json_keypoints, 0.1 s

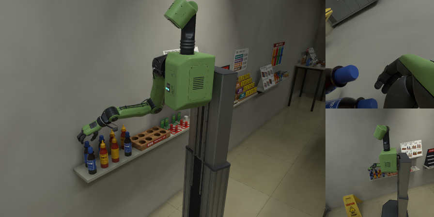R 455 -375 180, 19 -48 -86, 98 17 12, 42, tips 15 18 124, 24 75 126, 6 75 125, -10 40 66. Base. Camera 637 893 844, -44 -83 -36, -89 46 2
{"arm": {"points": [432.4, -317.2, 283.1, 424.6, -380.3, 176.8, 485.0, -370.0, 184.1], "thumb": [15.0, 18.3, 124.2], "index": [23.6, 74.9, 125.5], "middle": [6.3, 75.3, 124.9], "ring": [-10.0, 40.0, 66.1]}, "base": [0.0, 0.0, 0.000]}

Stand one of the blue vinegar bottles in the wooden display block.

{"arm": {"points": [432.9, -325.0, 268.0, 429.5, -387.4, 162.2, 480.9, -378.6, 168.5], "thumb": [15.0, 23.3, 124.3], "index": [23.6, 69.9, 125.5], "middle": [6.3, 71.3, 124.9], "ring": [-10.0, 40.0, 66.9]}}
